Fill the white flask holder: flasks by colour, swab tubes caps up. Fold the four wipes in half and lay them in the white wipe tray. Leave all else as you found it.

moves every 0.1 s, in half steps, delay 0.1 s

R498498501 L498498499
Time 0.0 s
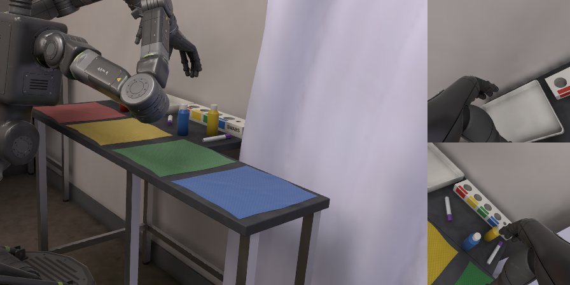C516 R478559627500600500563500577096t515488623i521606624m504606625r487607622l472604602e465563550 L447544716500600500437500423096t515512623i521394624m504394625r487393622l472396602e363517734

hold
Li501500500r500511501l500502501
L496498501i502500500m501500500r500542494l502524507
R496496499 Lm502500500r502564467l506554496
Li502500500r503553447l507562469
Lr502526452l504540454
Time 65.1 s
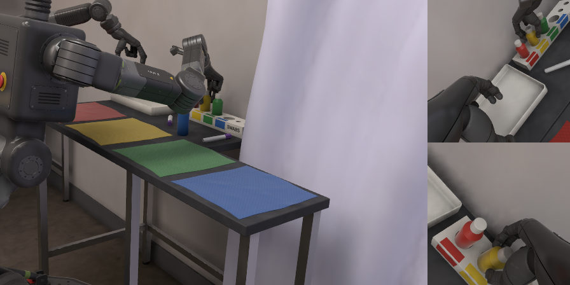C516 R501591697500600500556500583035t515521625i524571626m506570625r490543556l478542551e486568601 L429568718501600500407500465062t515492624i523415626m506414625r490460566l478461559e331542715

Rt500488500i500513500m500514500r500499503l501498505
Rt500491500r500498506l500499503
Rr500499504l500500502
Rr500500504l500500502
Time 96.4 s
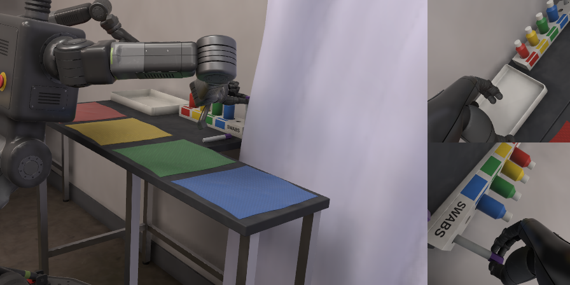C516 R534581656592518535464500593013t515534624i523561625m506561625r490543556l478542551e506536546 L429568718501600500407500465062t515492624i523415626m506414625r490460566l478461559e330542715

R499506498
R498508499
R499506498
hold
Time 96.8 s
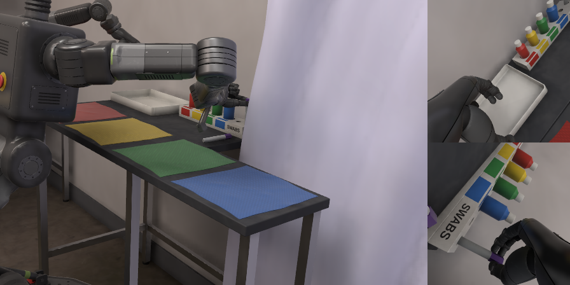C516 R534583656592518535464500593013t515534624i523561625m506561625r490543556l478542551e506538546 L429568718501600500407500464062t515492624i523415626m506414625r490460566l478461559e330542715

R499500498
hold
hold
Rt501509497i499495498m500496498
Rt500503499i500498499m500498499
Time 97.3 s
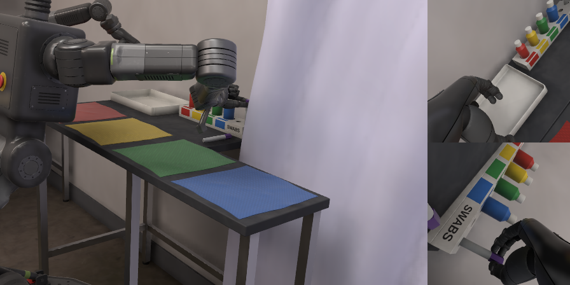C516 R534584656592518535464500593013t515534624i523561625m506561625r490543556l478542551e506538546 L429568718501600500407500465062t515492624i523415626m506414625r490460566l478461559e330542715

Rt500499500i500501500m500501500
Rt500499500i500502500m500502500
Rt500499500i500502500m500502500
Rt500498500i500503500m500503500
Rt500494500i500506500m500506500r500499501l500499501
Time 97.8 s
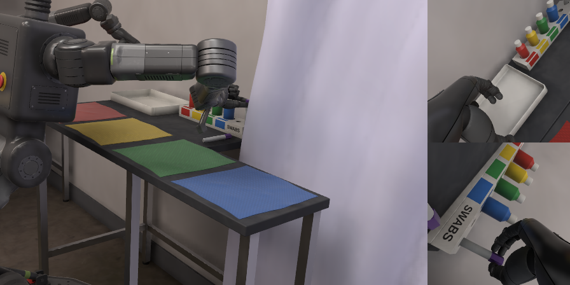C516 R534584656592518535464500593017t515531624i523563624m507564625r490543556l478542551e506538546 L429568718501600500407500464062t515492624i523415626m506414625r490460566l478461559e330542715

Rt500493500i500506501m500506500r500499502
Rr500498506l501498505
Rt500497500r500499504l500499504
Ri500501500r500498507l501498504
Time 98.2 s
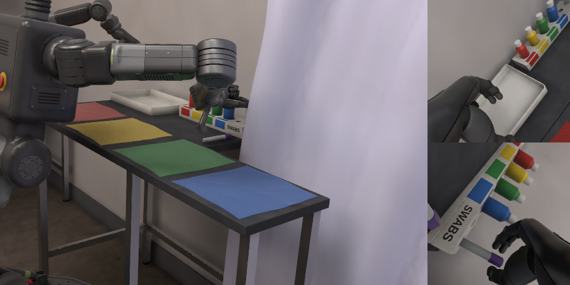C516 R534584656592518535464500593030t515525624i523569625m507570625r490542559l478540554e506538546 L429568718501600500407500465062t515492624i523415626m506414625r490460566l478461559e330542715

Rt500499500r500499505l501498503
Rr500499505l501499503
Rr500500502
R498496499r500500501
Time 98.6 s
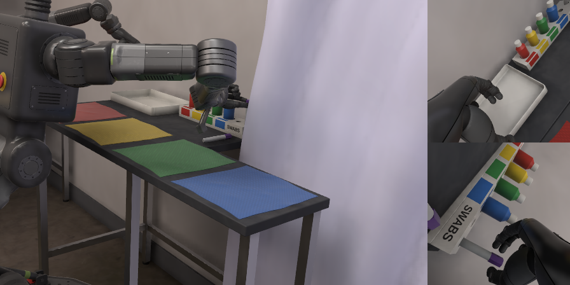C516 R534584656592518535464500593031t514524624i523570625m507570625r490540565l479538558e506538546 L429568718501600500407500465062t515492624i523415626m506414625r490460566l478461559e330542715

R493492496l500501501
R483486492e499486496
R472476487e498480492
R460468482501502504500e496476486
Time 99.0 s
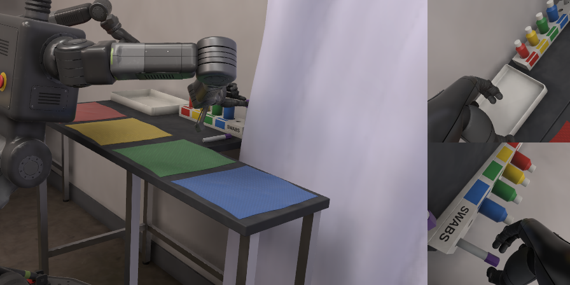C516 R532582655592518535464500593031t514524624i523570625m507570625r490540566l479539559e506537546 L429568718501600500407500464062t515492624i523415626m506414625r490460566l478461559e330542715

R453462479502506514500e494470487
R454462475500512525500e493464489
R460468475500514531500e493466489
R465474478500514533500e492466494
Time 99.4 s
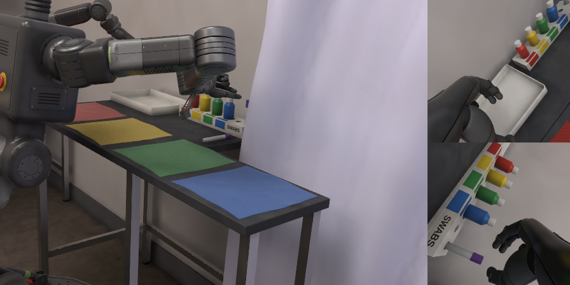C516 R523576650591528530470495595031t514524624i523570625m507570625r490540566l479539559e505531543 L429568717501600500407500464062t515492624i523415626m506414625r490460566l478461559e330542715

R468472480500516533500
R470474479500516533500
R470476479500516533500
R472476479500516533500
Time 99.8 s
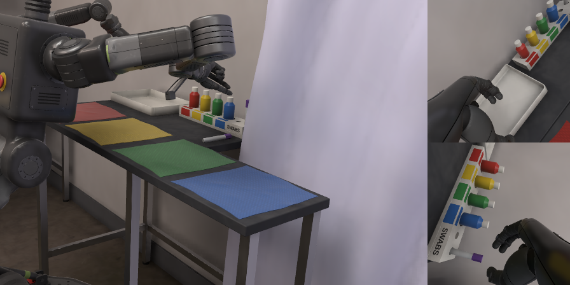C516 R516572646584549521482489598031t514524624i523570625m507570625r490540566l479539559e503524541 L429568718501600500407500465062t515492624i523415626m506414625r490460566l478461559e331542715

R474478478500516533500
R477480477500514533500
R479482477500514533500
R481482476501516535500
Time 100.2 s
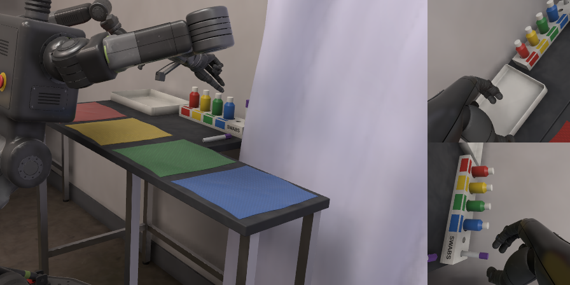C516 R511569641572568513495486599031t514524624i523570625m507570625r490540566l479539559e502519539 L429568718501600500407500465062t515492624i523415626m506414625r490460566l478461559e331542715

R483484475502516532500e489480482
R487486474502516532500e491488480
R487488474500514533500e492492477
R489490474501514535500
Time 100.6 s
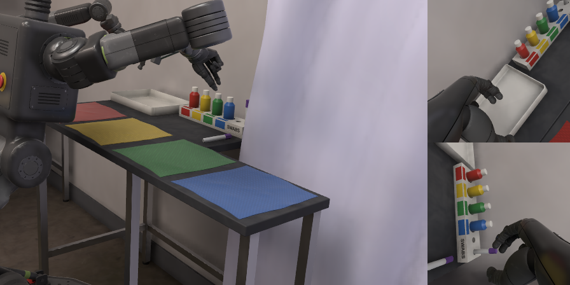C516 R507566636555583507510486598031t514524624i523570625m507570625r490540566l479539559e500516535 L429568718501600500407500465062t515492624i523415626m506414625r490460566l478461559e331542715

R489488476500514533500
R489492476500516533500
R491492475500516533500
R493492473500516533500
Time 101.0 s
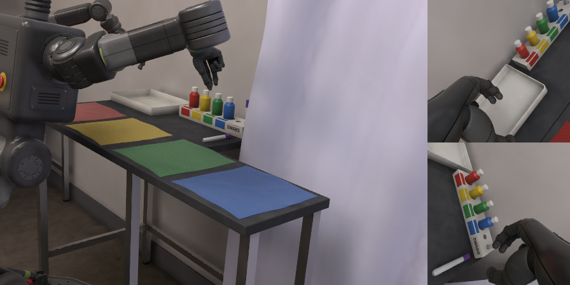C516 R504565631535594502523489597031t514524624i523570625m507570625r490540566l479539559e498516530 L429568718501600500407500465062t515492624i523415626m506414625r490460566l478461559e331542715

R493492473500514533500
R493494473500514533500
R494494477501514529500
R495494481500512525500
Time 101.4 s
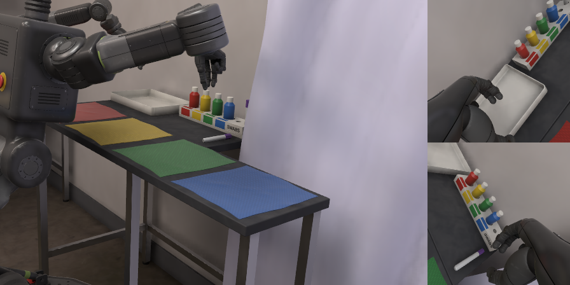C516 R502565626512599500535496594031t514524624i523570625m507570625r490540566l479539559e498518525 L429568717501600500407500465062t515492624i523415626m506414625r490460566l478461559e331542715

R496496485501508518500
R497498488499504513500
hold
R497498497501502502500
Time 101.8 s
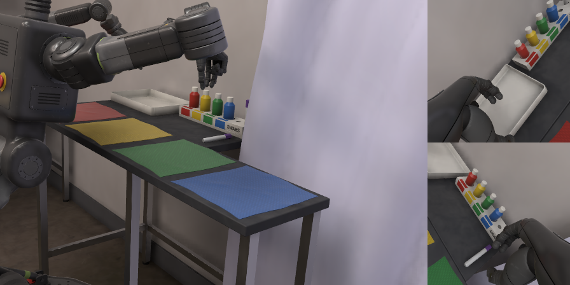C516 R501564623500600500540500592031t514524624i523570625m507570625r490540566l479539559e497520522 L429568717501600500407500465062t515492624i523415626m506414625r490460566l478461559e331542715

R498498499
hold
hold
B500500496
B500500484
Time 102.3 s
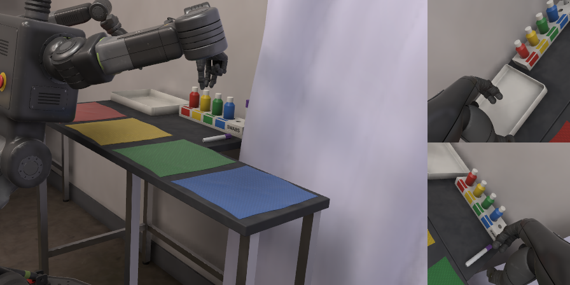C516 R501564623500600500541500591031t514524624i523570625m507570625r490540566l479539559e497520522 L429568718501600500407500465062t515492624i523415626m506414625r490460566l478461559e331542715

B500500467
B499500452
B499500441
B499500435
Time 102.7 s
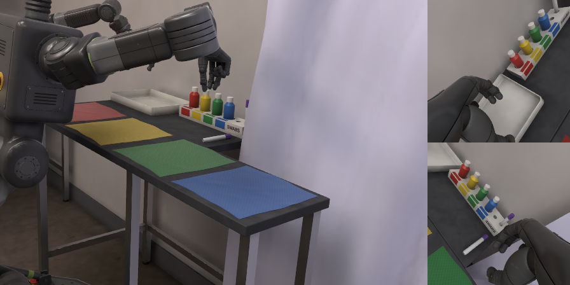C516 R503564612500600500549500587031t514524624i523570625m507570625r490540566l479539559e491520512 L441568713501600499404500473062t515492624i523415626m506414625r490460566l478461559e342542719

B499500433
B499500436
B499500446
B499500457
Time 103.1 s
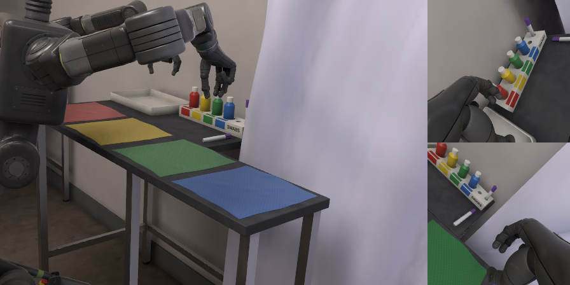C516 R506564587500600501565500576031t514524624i523570625m507570625r490540566l479539559e474520491 L464568697500600500400500492062t515492624i523415626m506414625r490460566l478461559e369542723

B500500474
hold
hold
hold
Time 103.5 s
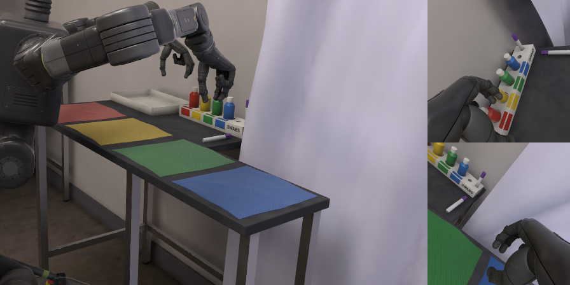C516 R506564575500600501571500570031t514524624i523570625m507570625r490540566l479539559e465520482 L473568689500600500400500501062t515492624i523415626m506414625r490460566l478461559e381542723

hold
hold
hold
hold
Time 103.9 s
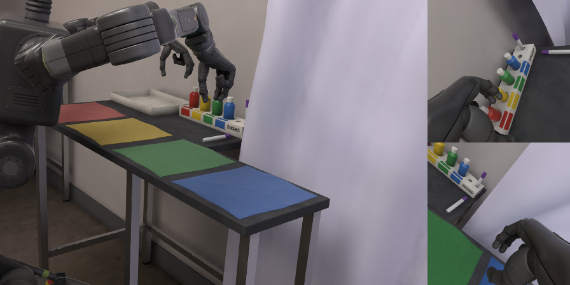C516 R506564576500600501571500570031t514524624i523570625m507570625r490540566l479539559e466520483 L473568690500600499400500501062t515492624i523415626m506414625r490460566l478461559e380542723

L504500493500504500500t500495500i500503500m500504500
L510502485500508500500t500490500i500509500m500510500
L523508471498516501500t500487500i500511500m500512500
L537512459498522501500t500489500i500512500m500512500
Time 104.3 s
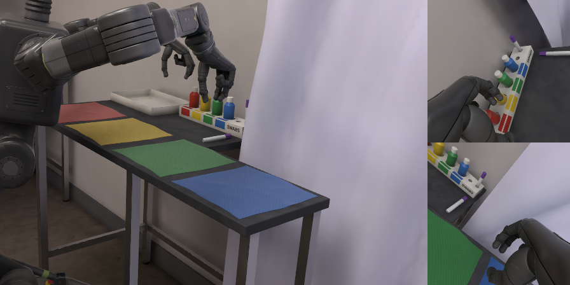C516 R506564576500600501571500570031t514524624i523570625m507570625r490540566l479539559e466520483 L475569688500600499400500505051t515486624i524420626m506421625r490460566l478461559e382542723

L546516447498530501500t500499500i500501500m500501500
L552518439496534501500t501494499i500504499m500503499r500500499l501500499
L553518436496536501500t500499500i500503500m500503500r500500501l501500500
L555518436496536501500t500497500m500504500
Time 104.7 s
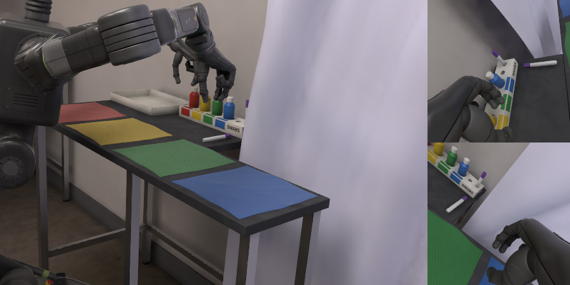C516 R506564576500600500571500570031t514524624i523570625m507570625r490540566l479539559e466520483 L485573677499600497404499526036t515478624i524427625m506427625r490460565l479461559e393544720

L556518438498534501500i500501500m500501500r500500501e571508471
L556520438498534501500t501491499i500504499m500504499r500500498l500500499e575508464
L555520436496536501500t500501500i500501500m500501500r500500499l500501500e574510460
L553522436496536501500t500495499i500503499m500503499r500500499l500500499
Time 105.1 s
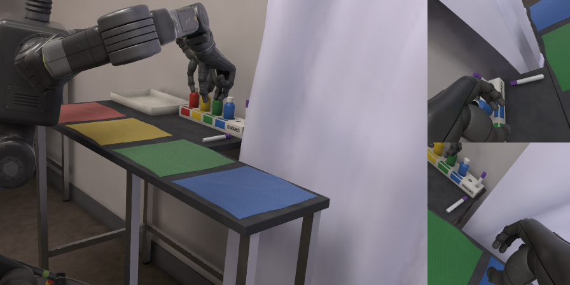C516 R506564576500600501571500570031t514524624i523570625m507570625r490540566l479539559e466520483 L497577664496600496413499550027t515474624i524432625m506431625r490460565l479461559e409546714

L555526440496532501500t499503501i500498501m500498501r500500501l500500501
L557532442498530501500
L556544446498526499500m500498501
L554554453498520499500t500501500
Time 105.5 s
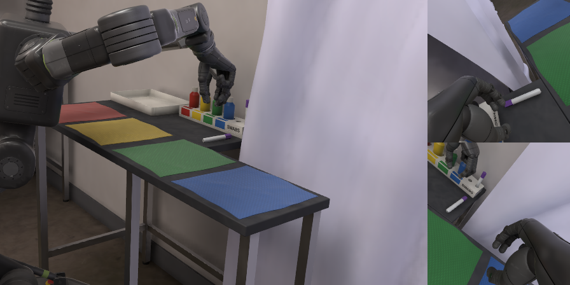C516 R506564576500600501571500570031t514524624i523570625m507570625r490540566l479539559e466520483 L509584651494600495427499569030t515475624i524431626m506431625r490460566l479461560e424550703

L548556461498514499500
L539550469500510500500
L526536481
L513522488499504498500
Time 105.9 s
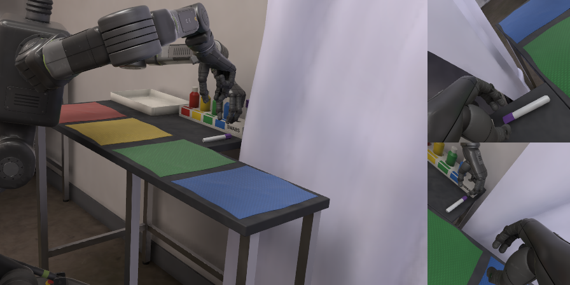C516 R506564576500600501571500570031t514524624i523570625m507570625r490540566l479539559e465520483 L519595643493600494435499576031t515476624i524430626m506430625r490460566l479461560e435555692

L505508497499502498500
hold
hold
hold
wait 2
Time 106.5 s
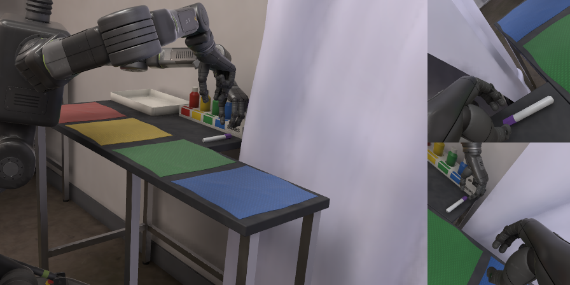C516 R506564576500600501571500570031t514524624i523570625m507570625r490540566l479539559e465520483 L520597642493600494435500576031t515476624i524430626m506430625r490460566l479461560e437557689

hold
L496496501
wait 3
L499506502
L499516504
L499526504500502500500
L499532504e501510496
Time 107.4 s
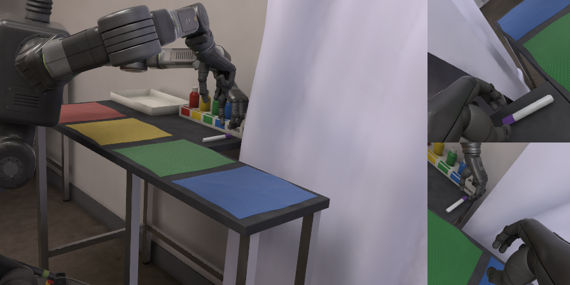C516 R506564576500600501571500570031t514524624i523570625m507570625r490540566l479539559e465520483 L520599643493600494435500576031t515476624i524430626m506430625r490460566l479461560e436558689

L499528502499502498500
L499520502
L498510501
hold
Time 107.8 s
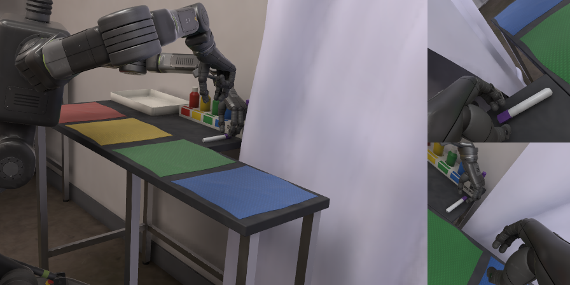C516 R506564576500600501571500570031t514524624i523570625m507570625r490540566l479539559e465520483 L520604643494600495436500577031t515476624i524430626m506430625r490460566l479461560e436560689

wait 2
L496498501
L496502501
L496504501
L498506501
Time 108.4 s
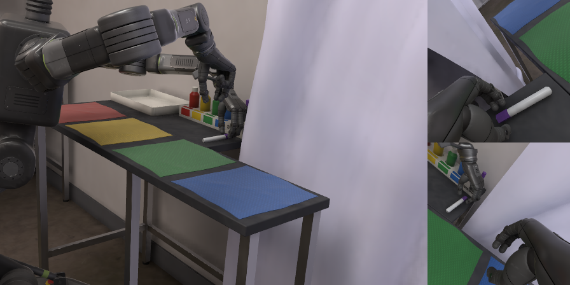C516 R506564576500600501571500570031t514524624i523570625m507570625r490540566l479539559e465520483 L520605643494600494436500577031t515476624i524430626m506430625r490460566l479461560e436560689

L498504501
L498506501
L496504501
L496504501
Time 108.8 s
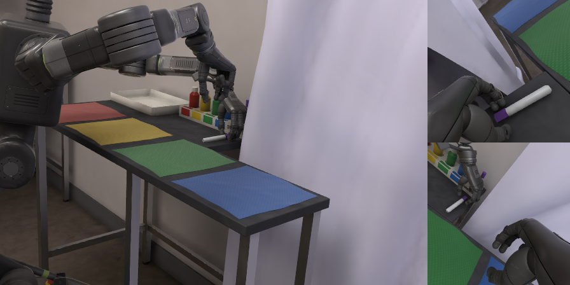C516 R506564576500600501571500570031t514524624i523570625m507570625r490540566l479539559e465520483 L520607643494600494436500577031t515476624i524430626m506430625r490460566l479461560e436561688

L498498501
hold
hold
hold
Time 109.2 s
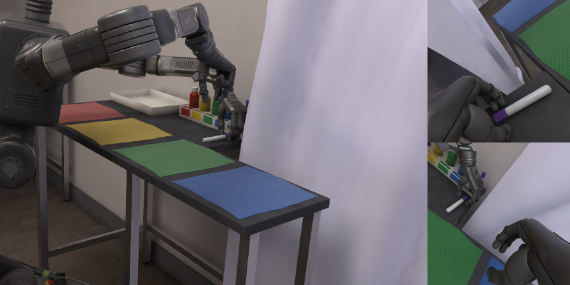C516 R506564576500600501571500570031t514524624i523570625m507570625r490540566l479539559e465520483 L520607643494600494436500577030t515476624i524430626m506431625r490460566l479461560e436561688

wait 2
Lt500496500i500506499m500504500
Lt500491500i500507499m500509500
Lt500490500i500506500m500510500
Lt500496500i500504500m500505500
Lt500496500i500504500m500504500
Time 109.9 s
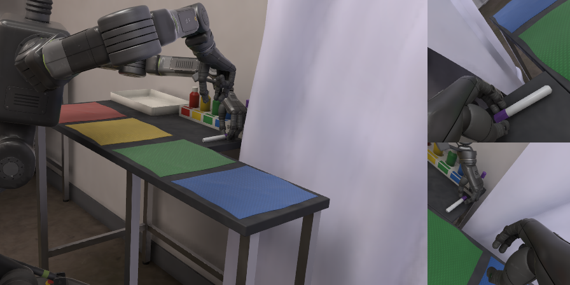C516 R506564576500600501571500570031t514524624i523570625m507570625r490540566l479539559e465520483 L520607643494600494436500577016t515468624i524437625m506438626r490460566l479461560e436561688

Lt501494498i500503499m500504498
Lt502482494i499507498m499509496r500500497l500500497
L497498503501500502500t503475490i498511496m499512494l501500497
Lt502478492i498510497m499511495r500500497
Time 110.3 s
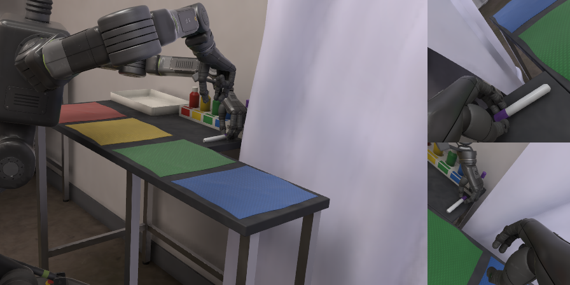C516 R506564576500600501571500570031t514524624i523570625m507570625r490540566l479539559e465520483 L520607643494600494436500577013t515467624i524438625m506439625r490460565l478461558e436561688

Lr500500497l501499497
Lt502481493
Lr500500497
Lt501482494i499509497m500510496r500500497l500500498
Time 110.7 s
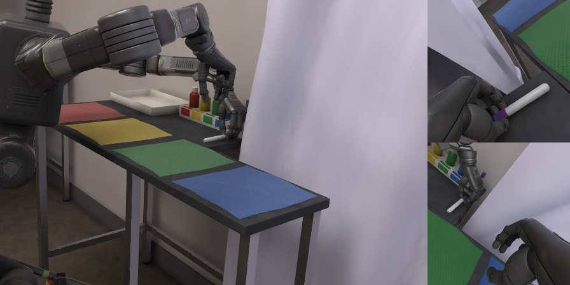C516 R506564576500600501571500571031t514524624i523570625m507570625r490540566l479539559e465520483 L520607643493600495436499577012t515466624i523438625m506439625r490460561l479460555e436561688

Lt501483494l500500498
Lt501484494r500499497l500500498
Li499508497m500509496l500499498
Lt501485495r500499498
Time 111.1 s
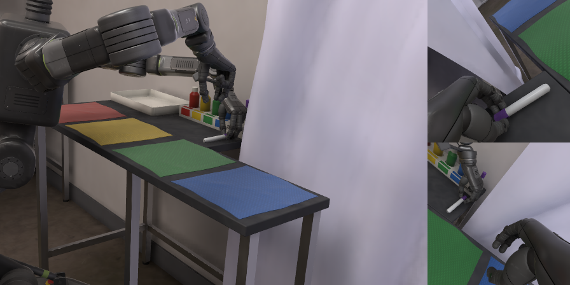C516 R506564576500600501571500570031t514524624i523570625m507570625r490540566l479539559e465520483 L520607643493600495436500577012t515466624i523439625m506439625r490459558l479460553e436561688

Lt501484495r500499499
hold
hold
L496490499499500498500t501483494r499499499l500499499
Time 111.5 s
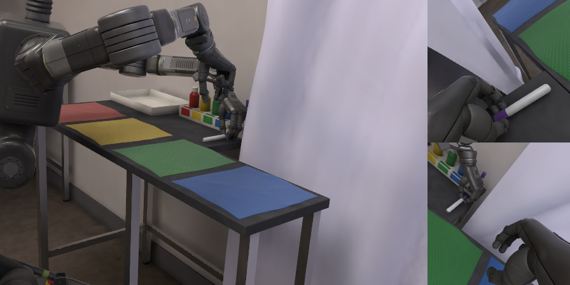C516 R506564576500600501571500570031t514524624i523570625m507570625r490540566l479539559e465520483 L520607643493600495436500577012t515467624i524439625m507440625r490458557l478459552e436561688

L492480500501502496500
L488460501504502491500
L486446504507502488500
L484432502510504483500
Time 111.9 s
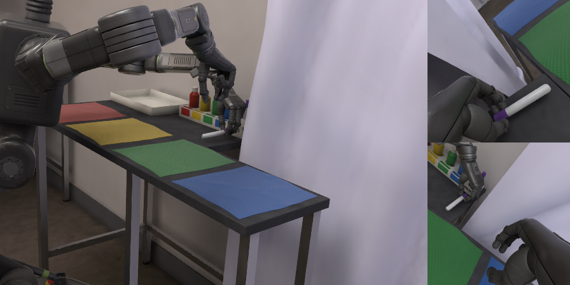C516 R506564576500600501571500570031t514524624i523570625m507570625r490540566l479539559e465520483 L519602643497600497437501578012t515467624i524439625m507439625r489458556l478458551e435560690

L482426503511504480500
L482432503512506476500
L486446504515506471500e477472529
L489458507517506469500
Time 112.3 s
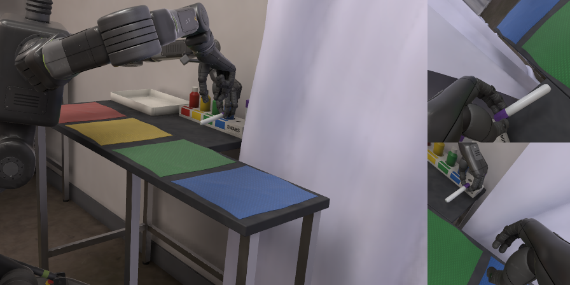C516 R506564576500600501571500570031t514524624i523570625m507570625r490540566l479539559e465520483 L517588644513599505440504580012t515467624i524439625m507439625r489458556l478458551e431554696

L491464506517506469500
L494470508515506471500
L494472508515506471500
L494472508517506471500
